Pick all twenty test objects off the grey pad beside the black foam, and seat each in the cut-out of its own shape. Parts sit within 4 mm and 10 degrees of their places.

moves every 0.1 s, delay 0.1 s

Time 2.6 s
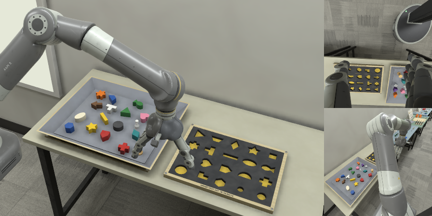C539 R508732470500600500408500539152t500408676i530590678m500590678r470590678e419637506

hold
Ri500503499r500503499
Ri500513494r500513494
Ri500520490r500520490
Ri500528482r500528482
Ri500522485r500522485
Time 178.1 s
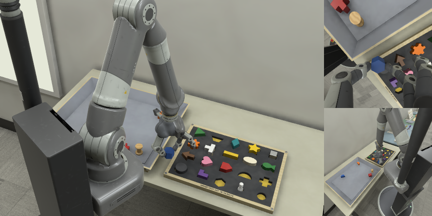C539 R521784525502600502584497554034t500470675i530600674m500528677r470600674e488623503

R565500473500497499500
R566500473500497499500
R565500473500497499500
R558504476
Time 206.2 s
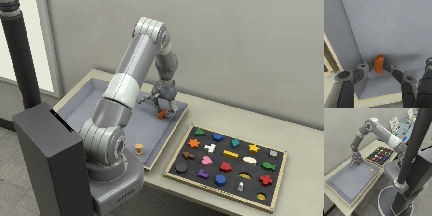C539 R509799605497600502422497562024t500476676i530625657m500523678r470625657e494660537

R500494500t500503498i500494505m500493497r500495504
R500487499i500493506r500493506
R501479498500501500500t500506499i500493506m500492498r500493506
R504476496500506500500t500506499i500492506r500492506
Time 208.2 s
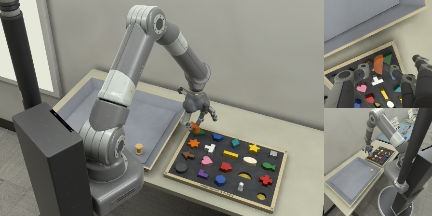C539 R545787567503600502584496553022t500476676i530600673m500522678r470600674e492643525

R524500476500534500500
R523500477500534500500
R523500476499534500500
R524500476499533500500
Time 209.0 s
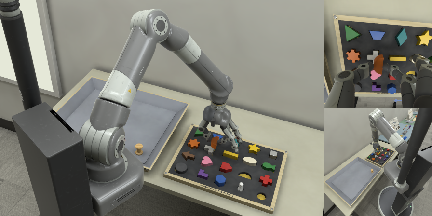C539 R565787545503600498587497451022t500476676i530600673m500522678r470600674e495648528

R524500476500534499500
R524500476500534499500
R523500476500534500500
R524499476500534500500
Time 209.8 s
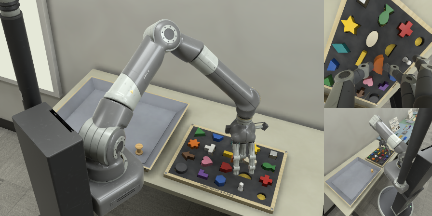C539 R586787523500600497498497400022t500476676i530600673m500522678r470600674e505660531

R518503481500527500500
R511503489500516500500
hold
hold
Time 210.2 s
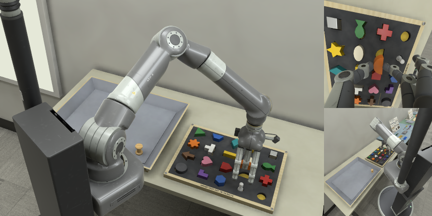C539 R591788517499600497471497404022t500476676i530600673m500522678r470600674e510665531

hold
R503507496500505500500
R507513492500510500500
R506515494500508500500
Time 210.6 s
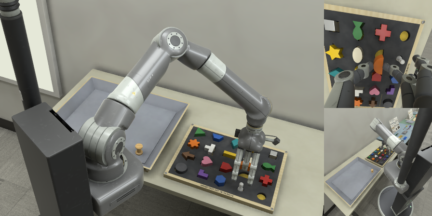C539 R592791516499600497464497407022t500476676i530600673m500522678r470600674e511667531

R503513498
R500509499
R499504500
R500502500
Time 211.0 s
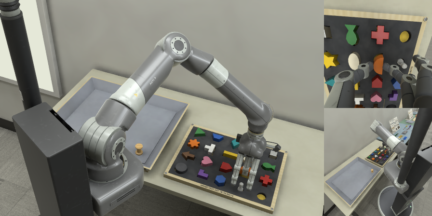C539 R593795515499600497461497408022t500476676i530600673m500522678r470600674e513670532

hold
hold
R500499500500501500500
hold
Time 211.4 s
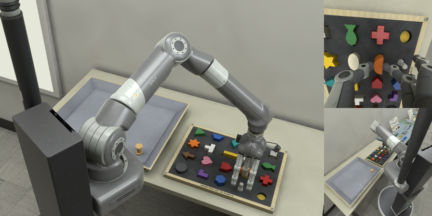C539 R593795515499600497461497408022t500476676i530600673m500522678r470600674e513671532

hold
hold
R499502500
R498504500
R498506500
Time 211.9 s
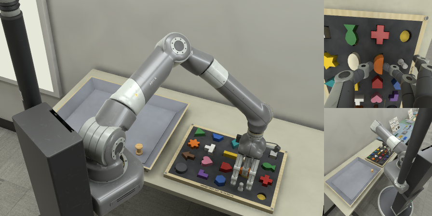C539 R593796515499600497461497408022t500476676i530600673m500522678r470600674e513671532

R499507500
R500507499
R500507500
R499506500
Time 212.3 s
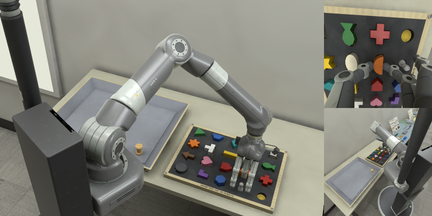C539 R593799515499600497461497408022t500476676i530600673m500522678r470600674e514673532

hold
R499502500
hold
hold
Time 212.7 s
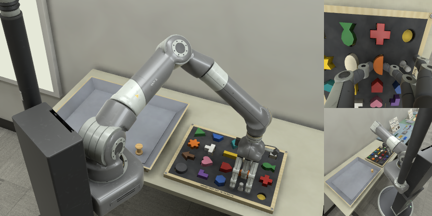C539 R593799515499600497461497408022t500476676i530600673m500522678r470600674e514673532

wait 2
R500502500
hold
R501501500
hold
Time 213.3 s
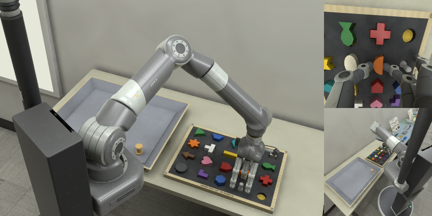C539 R593800515499600497461497408022t500476676i530600673m500522678r470600674e514673532

hold
Rt500503499m500494498
R501501500t500501500m500498500
Rt500499500m500501500
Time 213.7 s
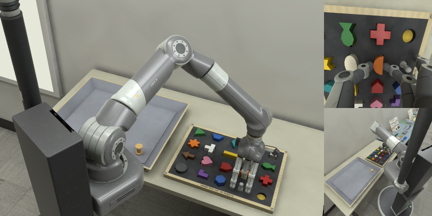C539 R593800515499600497461497408022t500476676i530600673m500522678r470600674e514674532

R500501499t500498500m500502500
Rt500496500m500503500
R500499500t500495500m500504500
R500495500t500493500i500512493m500505499r500512493
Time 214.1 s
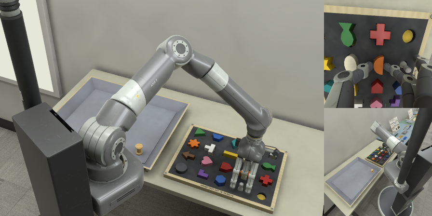C539 R593800515499600497461497408028t500474676i530600673m500525679r470600674e514673532

R500489500t500495500i500518489r500516490
R500485500i500519487m500502500r500516490e495494501
R500483500t500499500i500513490r500514490
R500483500i500508494r500510492
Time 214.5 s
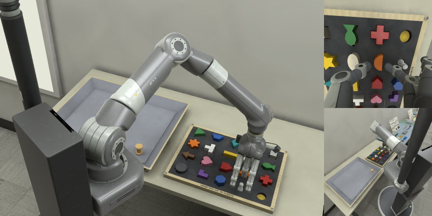C539 R593794515499600497461497408037t500469676i530619661m500529678r470617663e512670532

R500486500i500505496r500507494
R500490499
R500495500
Rr500501499
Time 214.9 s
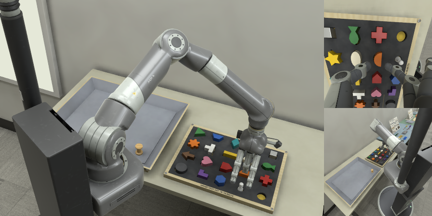C539 R593789515499600497461497408037t500469676i530624657m500529678r470624658e511667531

hold
R500500500
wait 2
R498498501
R494497502500499500500t500497500m500503500
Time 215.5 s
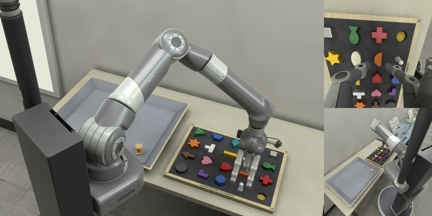C539 R593789515499600497461497408037t500469676i530624657m500529678r470624657e511667532

R484494504500496500500
R472493506500494500500
R459494510500492500500
R449498512500490500500
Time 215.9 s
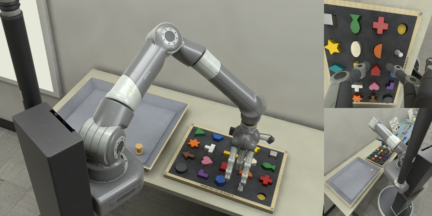C539 R581786518499600497469497405042t500466676i530624657m500532678r470624657e502660533

R443500513499489500500
R441500514499488501500
R440499515500488501500
R440500514500488501500
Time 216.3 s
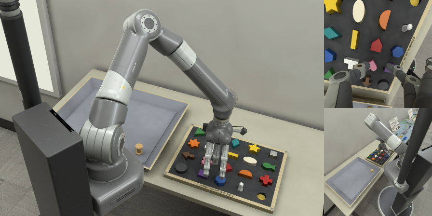C539 R555786526500600497487497401042t500466676i530624657m500532678r470624657e483649534

R440500514499488501500
R440500515499488500500e456486494
R440500515500488500500e456487492
R440500514500488501500
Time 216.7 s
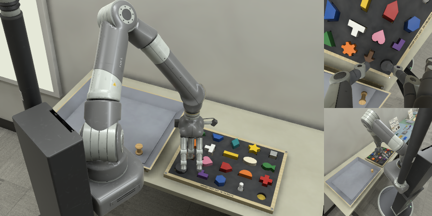C539 R528786533501600497506497400042t500466676i530624657m500532678r470624657e463642531

R441500514500488501500
R441500514500488501500
R441500514499488501500
R443501514500489500500
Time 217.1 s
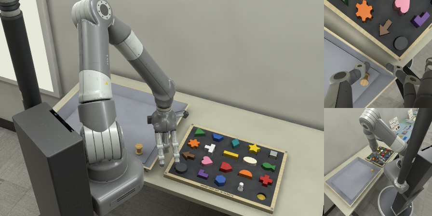C539 R502786540501600497525496403042t500466676i530624657m500532678r470624657e446637525

R451502511500491500500
R462502509500492501500
R475504506500495501500
R486506503500497501500
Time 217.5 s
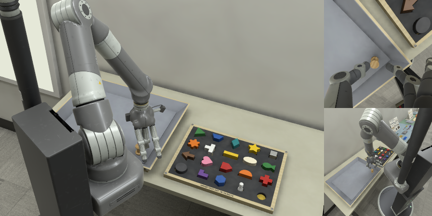C539 R484787544502600497536496407042t500466676i530624657m500532678r470624657e435636521

R495505502
hold
hold
R500500500
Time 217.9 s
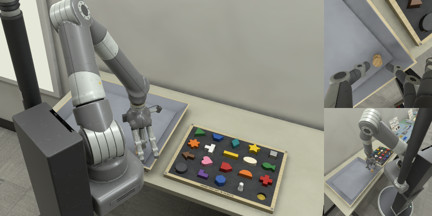C539 R483789545501600497537497407042t500466676i530624657m500532678r470624657e435637522

hold
hold
R500502500
R499506500
R499511500
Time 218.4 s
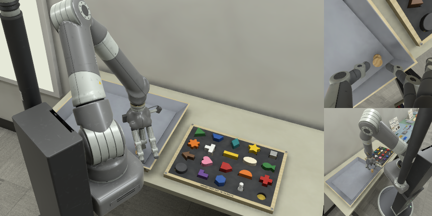C539 R482790545501600497537497407042t500466676i530624657m500532678r470624657e435637523

R500514500t500504500m500495500
R500512499t500505500m500494500
R500508499
R500504499t500505500m500494500
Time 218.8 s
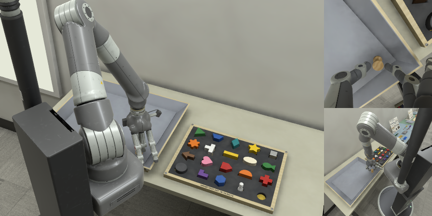C539 R482795545501600497537496407034t500470676i530624657m500527678r470624657e436641526

Rt500505500m500494500
R500500500t500505500m500494500
Rt500501500m500497499
R500498500t500503499i500496503m500493497r500496504
R500494500t500504498i500493506m500492496r500493506
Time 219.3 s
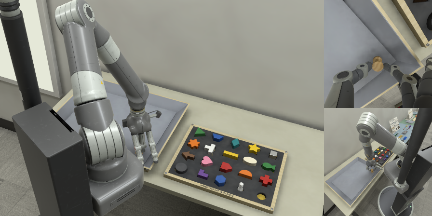C539 R482795545501600497537497407028t500472676i530624657m500524679r470624657e437640526

R500486499t500506498i500493506m500491497r500493506
R501479499i500492506r500492506
R505475498i500492506r500492506
R512476495i500492506r500492506
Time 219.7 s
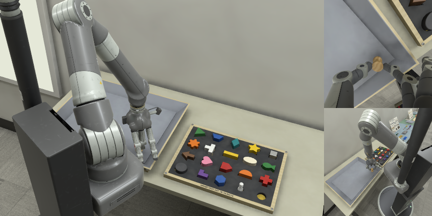C539 R483788545501600497537497407027t500472676i530615665m500523678r470616664e435635520

R524483490i500492505r500492505
R536490485i500493505r500493505
R547495481
R553499477i500496502m500492498r500495503
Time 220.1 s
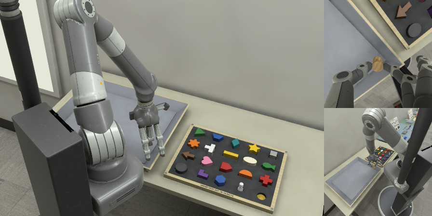C539 R495781539501600497537497407027t500472676i530607671m500523678r470607670e445631519

R556500476i500499500r500499501e539503511
R557500476
R556500476i500498501r500500499
R556500475i500496502r500503498
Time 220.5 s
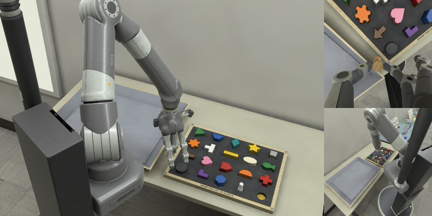C539 R520781528501600497537497407027t500473676i530605671m500523678r470606672e465632522

R556500476
R556500476i500497501r500498501
R556499476r500499501
R556499476
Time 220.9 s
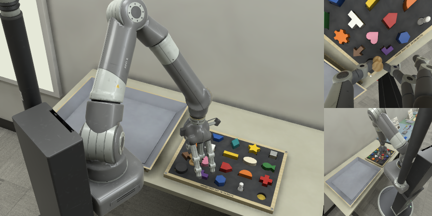C539 R545781516501600497537497407027t500473676i530600674m500523678r470606671e484636522

R556500476r500500499
R556500476r500503498
R557499476
R556499476r500499501
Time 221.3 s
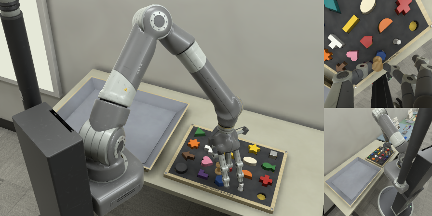C539 R570781505500600497537497407027t500473676i530600674m500523678r470608670e503643520

R555500476r500499500
R554501477r500501499e536522491
R548504480r500501499
R539507483r500497501
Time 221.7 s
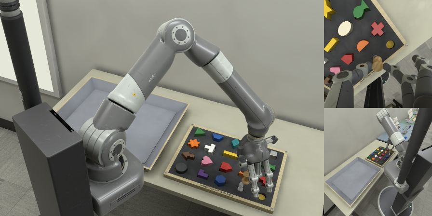C539 R594782493500600497537497407027t500473676i530600674m500523678r470608670e520653515

R526512488
R515517494
R507517498r500495503
R502514500
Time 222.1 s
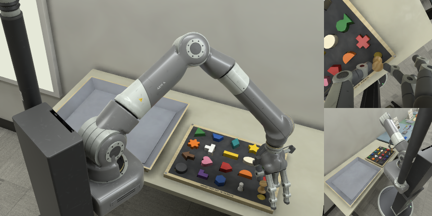C539 R604788488500600497537497407027t500473676i530600674m500523678r470604671e528661512

R499509500
R499504500
hold
R500501500
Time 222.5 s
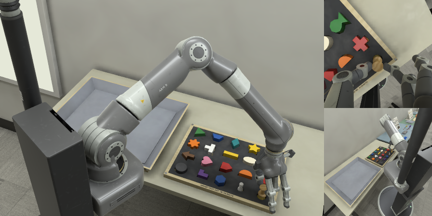C539 R604791488501600497537497407027t500473676i530600674m500523678r470600674e528662512

hold
hold
hold
R500501500
R500503500
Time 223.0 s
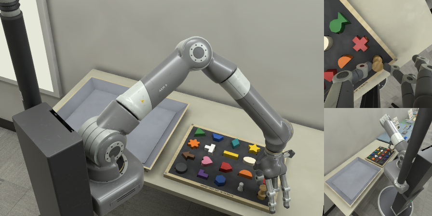C539 R604792488501600497537497407027t500473676i530600674m500523678r470600674e529662512

R500506499
R500508500
R500508500
R500506500
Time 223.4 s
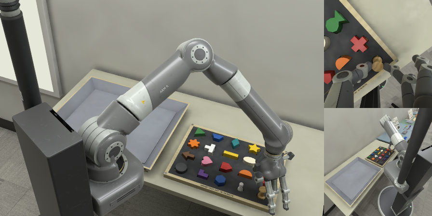C539 R604795488501600497537497407027t500473676i530600674m500523678r470600674e530664512

R500504500
R500502500
hold
hold
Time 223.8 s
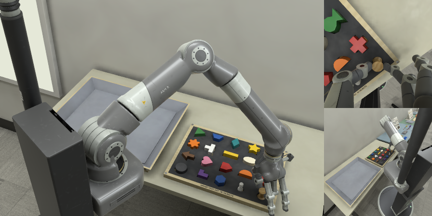C539 R604796488501600497537497407027t500473676i530600674m500523678r470600674e530665512

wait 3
R500501500t500503499m500496499
Rt500501500m500499500
Rt500498500m500501500
Rt500497500m500503500
R500498500t500496500m500504500
R500496500t500500499m500499500
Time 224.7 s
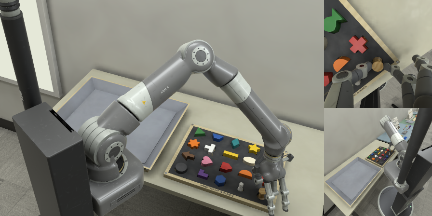C539 R604796488501600497537497407032t500471676i530600674m500525678r470600674e530665512

R499489500t500492500i500509495m500508500r500509495
R498481501t500485500i500515491m500516500r500516490
R494472503t500485500i500516490m500517499r500516489
R488466505t500489500i500514491r500514490
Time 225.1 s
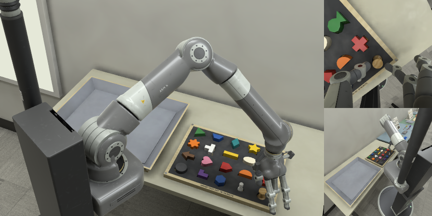C539 R604790489501600497537497407051t500462676i530610668m500536679r470611668e526659512

R479461508i500511492r500511492
R471461511i500508494m500502500
R470466512r500503497
R472473511i500502498r500502498e469478504
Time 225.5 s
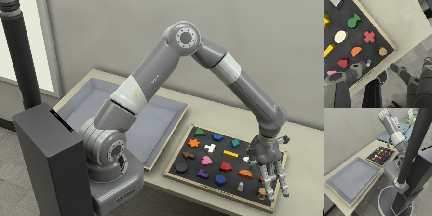C539 R594773493502600497537497407066t500454676i530623658m500544678r470623659e513645513

R479483508r500503497
R488491505
R495497501i500503497r500504496
R499499500i500503497
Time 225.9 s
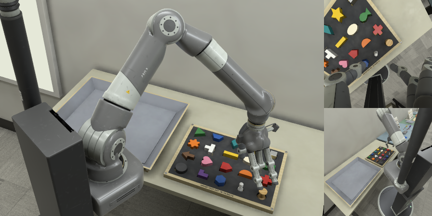C539 R586766496502600497537497407066t500454676i530622659m500544678r470622660e506640514

Rr500504496
hold
hold
hold
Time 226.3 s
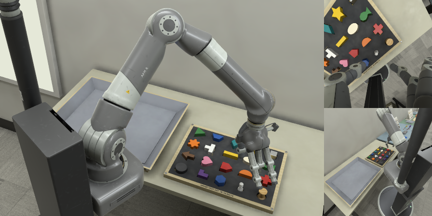C539 R586766496501600497537497407066t500454676i530622659m500544678r470622660e506640514

hold
hold
hold
hold
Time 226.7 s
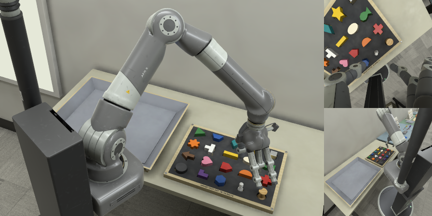C539 R586766496501600497537497407066t500454676i530622659m500544678r470622660e506640514

done
